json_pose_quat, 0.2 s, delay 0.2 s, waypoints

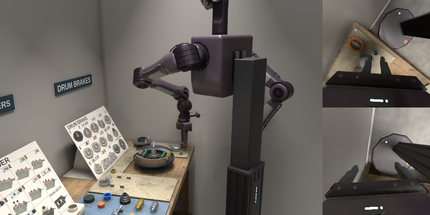R 26 -235 726, 0 -1 -100, -71 71 -1, 110. L 296 -46 924, 0 1 -100, -88 48 0, 23. Base. Camera -675 1167 1502, 67 -71 -24, -73 -68 -2
{"right": {"position": [0.026, -0.235, 0.726], "rotation": [0.002, 0.382, -0.924, 0.004], "gripper": 0.110}, "left": {"position": [0.296, -0.046, 0.924], "rotation": [0.001, -0.512, 0.859, 0.003], "gripper": 0.023}, "base": [0.000, 0.000, 0.000]}

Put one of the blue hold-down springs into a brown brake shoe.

{"right": {"position": [0.026, -0.234, 0.726], "rotation": [0.001, 0.386, -0.922, 0.004]}, "left": {"position": [0.296, -0.049, 0.912], "rotation": [0.004, -0.491, 0.871, 0.002]}}
